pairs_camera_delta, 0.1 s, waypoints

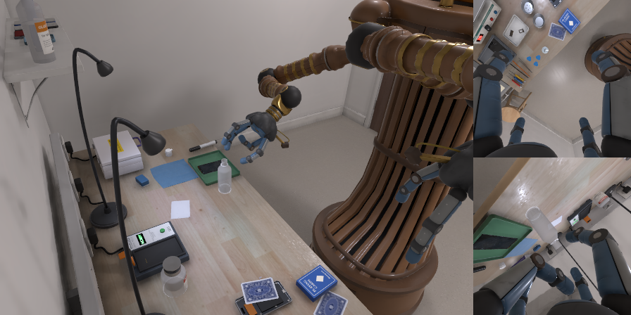R -1 -18 1194, -69 72 -6, -46 -51 -73, 21, tips 0 34 122, 50 0 179, 0 75 179, -49 0 179. L 392 132 601, 0 83 56, -49 -49 72, 195, tips 0 110 179, 110 0 179, 0 -110 179, -110 0 179. Camera 1552, 1 -83 -56

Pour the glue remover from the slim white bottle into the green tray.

R: position x=-10 y=+22 z=+3 grip=+1 thumb thumb_x=+0 thumb_y=+0 thumb_z=+0 index index_x=+0 index_y=+0 index_z=+0 middle middle_x=+0 middle_y=+0 middle_z=+0 ring ring_x=+0 ring_y=+0 ring_z=+0 | L: position x=+0 y=+0 z=+0 rotation rx=+0.0 ry=+0.0 rz=+0.1
